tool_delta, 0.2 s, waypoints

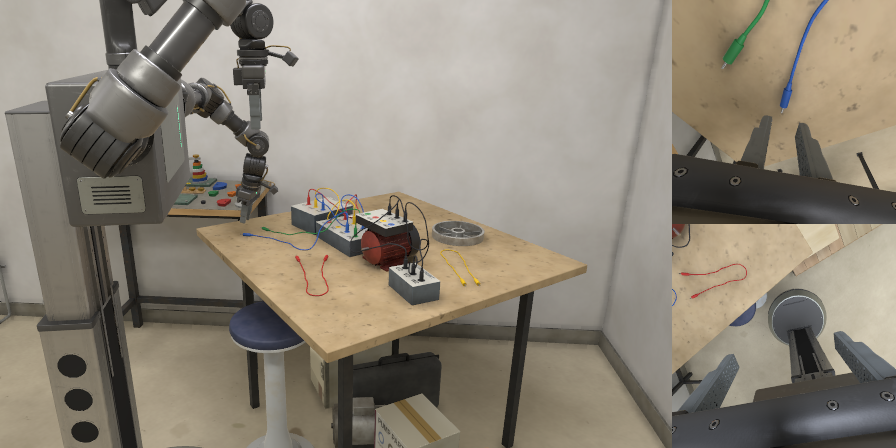R -181 185 1226, 0 100 0, 10 0 -99, 110. L -334 637 1853, -23 97 5, -22 0 -98, 28. Base. Camera 709, 0 34 94, 100 0 0

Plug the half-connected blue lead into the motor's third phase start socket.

R500501500 L499498507500499501500 B500500500
